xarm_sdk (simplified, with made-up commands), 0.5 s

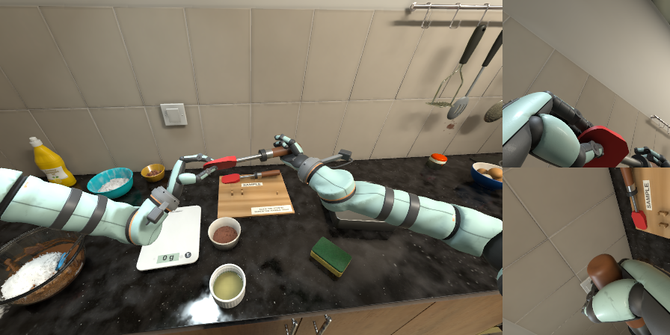R 572 -128 332, 56 43 71, 64 32 -70, 0, tips 10 53 91, 18 34 60, 4 31 58. L 505 45 289, 21 -98 4, -78 -20 -59, 0, tips 13 -31 104, 18 -43 104, 3 -43 104. Base. Head -6 33. Camera 108 -9 565, 80 -8 -59, -10 -100 0
right.set_servo_cartesian([572.1, -128.2, 332.3, -44.4, -5.5, -57.9])
right.set_gripper_position(0)
right.move_thumb(9.8, 53.0, 90.5)
right.move_index(17.8, 34.0, 60.4)
right.move_middle(4.1, 31.3, 58.3)
left.set_servo_cartesian([504.6, 44.7, 289.3, -85.7, -53.8, -171.3])
left.set_gripper_position(0)
left.move_thumb(12.5, -30.5, 103.5)
left.move_index(17.6, -42.9, 104.5)
left.move_middle(3.3, -42.9, 104.1)
base.move(0.0, 0.0, 0.0)
head.move(-5.6, 33.3)

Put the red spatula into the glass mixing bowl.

right.set_servo_cartesian([572.2, -128.1, 332.3, -44.5, -5.3, -57.8])
right.move_thumb(12.8, 75.0, 70.9)
right.move_index(16.8, 32.6, 55.0)
right.move_middle(3.9, 31.5, 55.8)
left.set_servo_cartesian([506.1, 44.1, 286.7, -87.5, 6.0, -167.5])
left.move_thumb(16.0, -66.5, 80.6)
left.move_index(15.8, -17.8, 88.4)
left.move_middle(4.6, -29.9, 95.5)
head.move(-5.5, 33.2)
